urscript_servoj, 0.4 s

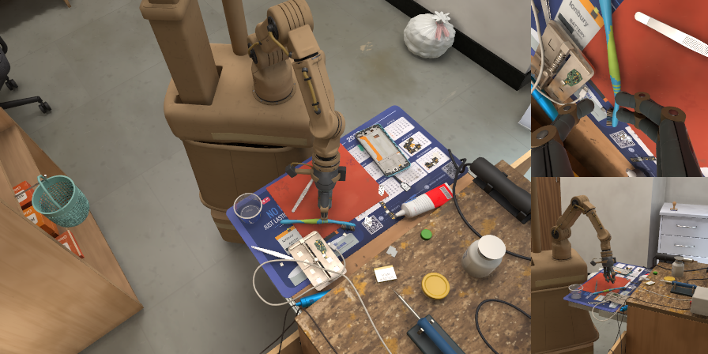R joints 56 31 110 -34 26 -133, 232 -329 49, 3 -36 -93, -7 93 -36, 21, tips 0 -33 118, 10 3 115, -10 3 115. Torso joints 264. Camera 270 -796 981, -18 49 -85, 98 17 -10
servoj([0.9790, 0.5425, 1.9256, -0.5997, 0.4556, -2.3140])
rq_move(204)
set_thumb([0.000, -0.033, 0.118])
set_index([0.010, 0.003, 0.115])
set_middle([-0.010, 0.003, 0.115])
set_torso([0.264])

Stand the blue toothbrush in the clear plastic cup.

rq_move(200)
set_thumb([0.000, -0.041, 0.122])
set_index([0.010, -0.004, 0.115])
set_middle([-0.010, -0.004, 0.115])
